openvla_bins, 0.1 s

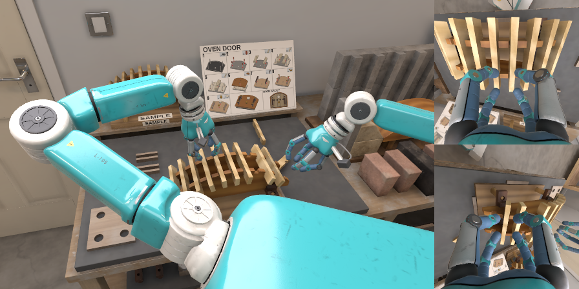R 219 49 787, -56 64 53, -75 -66 1, 34, tips 0 -24 123, 24 0 123, 0 24 123, -24 0 123. L -34 15 787, 19 71 68, -50 66 -55, 40, tips 0 27 123, 26 0 123, 0 -27 123, -27 0 123. Base. Camera 1551, 3 -77 -64

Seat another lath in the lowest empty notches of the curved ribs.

131 125 125 140 124 122 73 128 128 128 128 128 128 128 128 128 128 128 128 135 123 130 127 127 128 112 128 128 128 128 128 128 128 128 128 128 128 128 128 128 128
